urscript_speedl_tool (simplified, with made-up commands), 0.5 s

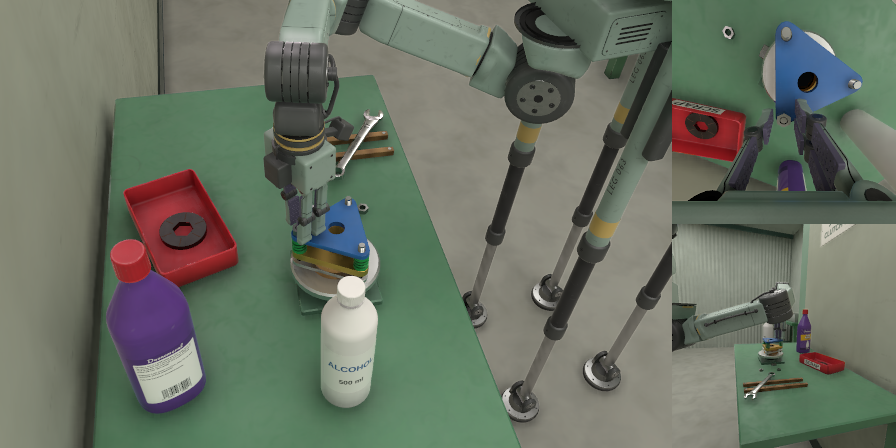R -35 674 635, 0 100 0, 67 0 -74, 27. Base. Camera 816, 1 73 68, 100 -2 0

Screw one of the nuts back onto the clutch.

speedl(in_tool([0.000, 0.002, 0.000, 0.00, 0.00, 0.31]), a=5)
rq_move(229)
set_base([0.000, 0.000, 0.000])
